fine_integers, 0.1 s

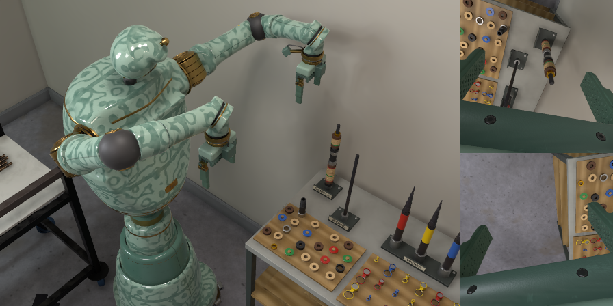R 349 -4 471, 0 0 -100, 0 100 0, 110. L 373 459 478, 0 0 -100, 0 100 0, 110. Base. Camera 994 -815 1536, -43 58 -69, 81 59 -1
34936,-359,47096,0,31416,-3,11000,37266,45939,47808,12,-31401,4,11000,0,0,0

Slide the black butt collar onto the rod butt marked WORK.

34906,-345,47113,0,31410,-1,11000,37235,45955,47826,12,-31410,3,11000,145,-1273,599
